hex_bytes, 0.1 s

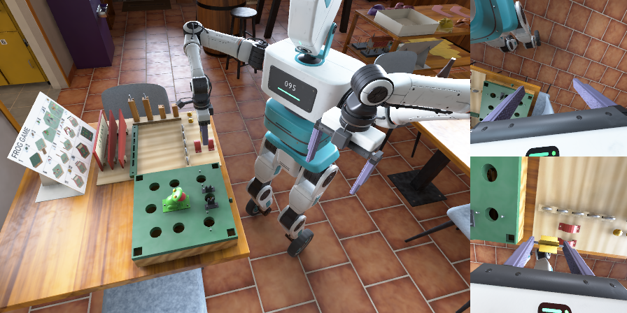R -121 790 867, 0 100 1, -23 -1 97, 75. L 266 521 440, 0 100 0, 65 0 -76, 128. Base. Camera 939, 2 73 69, 100 -2 0

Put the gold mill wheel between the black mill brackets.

8166D77C28008008007D8800800800800800800000800800800
